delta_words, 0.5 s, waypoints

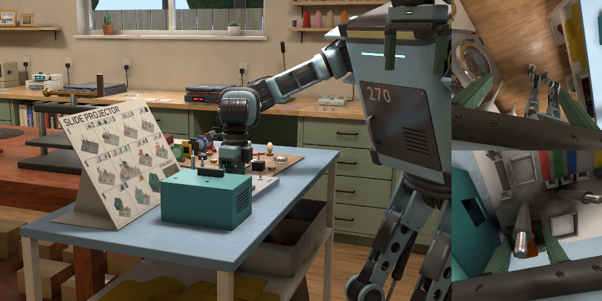R 27 433 1489, 1 100 0, 44 0 90, 50. L 382 84 1167, 0 100 0, -56 0 83, 110. Base. Camera 1282, 0 22 98, 100 0 0

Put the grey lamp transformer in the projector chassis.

R right 1 down 1 tipaway 0 open 15 L right 0 tipaway 0 B500500500
